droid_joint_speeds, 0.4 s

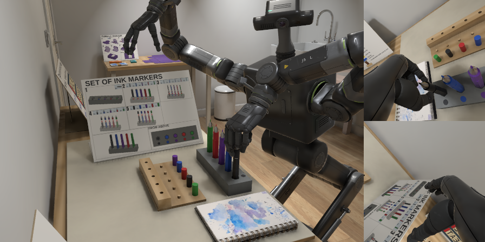R joints 141 62 -74 97 -87 107 -145, 449 -338 373, 0 0 -100, 100 0 0, 96, tips 15 -12 123, 21 106 124, 4 106 125, -13 107 122, -28 104 102. L joints 160 38 -129 135 83 -59 91, 427 130 140, 0 0 -100, -100 4 0, 12, tips 15 -28 124, 15 -66 125, 6 -43 74, -10 -40 66, -21 -39 59. Torso joints 150. Base. Camera 1026 709 536, -54 -77 -35, -81 58 -2

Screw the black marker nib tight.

[-0.01, 0.01, 0.00, 0.01, 0.00, -0.01, 0.01, 0.00, 0.000, 0.000, 0.000, 0.000, 0.000, 0.000, 0.000, 0.000, 0.000, 0.000, 0.000, 0.000, 0.000, 0.000, 0.000, -0.37, -0.56, 0.38, -0.45, 0.63, -1.14, 1.64, 0.88, 0.000, 0.000, 0.000, 0.000, 0.000, 0.000, 0.000, 0.000, 0.000, 0.000, 0.000, 0.000, 0.000, 0.000, 0.000, 0.003, 0.000, 0.000, 0.000]
